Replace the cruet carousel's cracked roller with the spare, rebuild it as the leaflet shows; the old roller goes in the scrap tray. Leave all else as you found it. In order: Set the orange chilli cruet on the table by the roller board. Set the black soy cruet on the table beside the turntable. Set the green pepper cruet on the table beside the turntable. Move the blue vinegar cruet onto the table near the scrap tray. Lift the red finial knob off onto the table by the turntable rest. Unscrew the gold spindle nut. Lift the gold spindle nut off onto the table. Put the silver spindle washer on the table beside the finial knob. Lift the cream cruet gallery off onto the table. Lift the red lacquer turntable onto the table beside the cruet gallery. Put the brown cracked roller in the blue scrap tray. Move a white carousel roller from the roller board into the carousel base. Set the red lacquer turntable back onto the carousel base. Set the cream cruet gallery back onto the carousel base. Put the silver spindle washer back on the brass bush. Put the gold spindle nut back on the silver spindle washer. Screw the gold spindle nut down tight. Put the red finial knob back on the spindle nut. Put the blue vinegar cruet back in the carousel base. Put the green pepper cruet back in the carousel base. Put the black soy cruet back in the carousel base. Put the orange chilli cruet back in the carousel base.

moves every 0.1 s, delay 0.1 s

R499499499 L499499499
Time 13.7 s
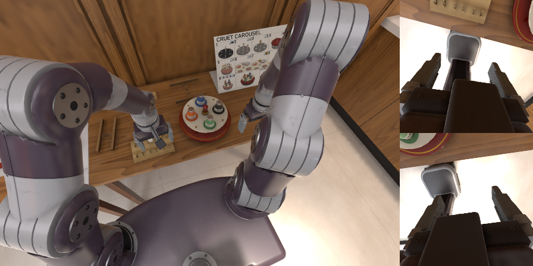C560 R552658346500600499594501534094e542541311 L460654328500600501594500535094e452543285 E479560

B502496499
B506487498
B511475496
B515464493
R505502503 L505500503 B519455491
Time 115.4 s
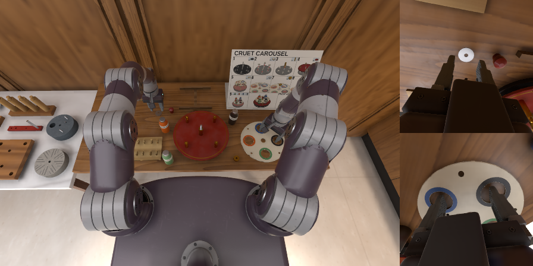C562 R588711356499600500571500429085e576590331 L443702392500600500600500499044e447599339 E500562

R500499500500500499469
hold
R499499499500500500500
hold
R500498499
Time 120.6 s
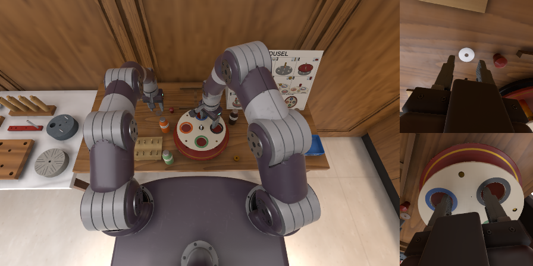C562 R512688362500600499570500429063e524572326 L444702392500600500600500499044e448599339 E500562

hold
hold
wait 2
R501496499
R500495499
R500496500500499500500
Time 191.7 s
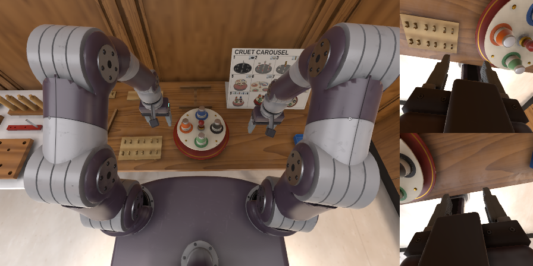C562 R559663337500600500600500500062e552547302 L453661342501600500600499499062e454547302 E500562

L457509478
L472505485
hold
L499500498500500501500
hold
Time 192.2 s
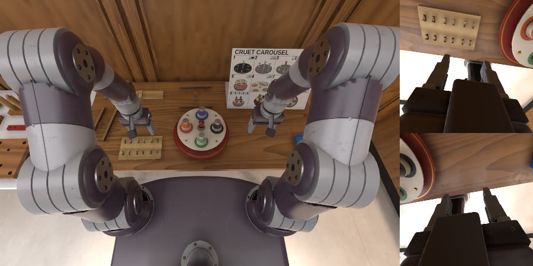C562 R559663337500600500600500500062e552547302 L444663338500600500600500499062e448547301 E500562

hold
hold
hold
hold
hold
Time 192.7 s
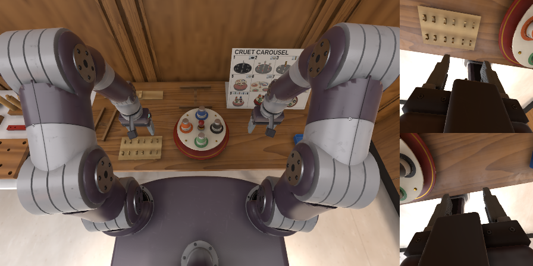C562 R559663337500600500600500500062e552547302 L444663338500600500600500499062e448547301 E500562

hold
hold
hold
hold
hold
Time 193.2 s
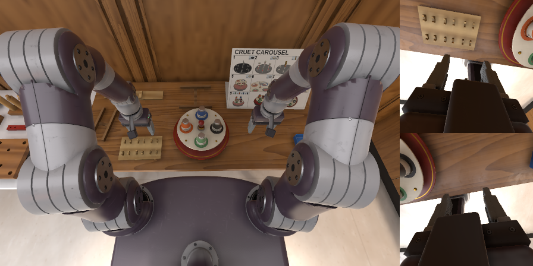C562 R559663337500600500600500500062e552547302 L444663338500600500600500499062e448547301 E500562

done
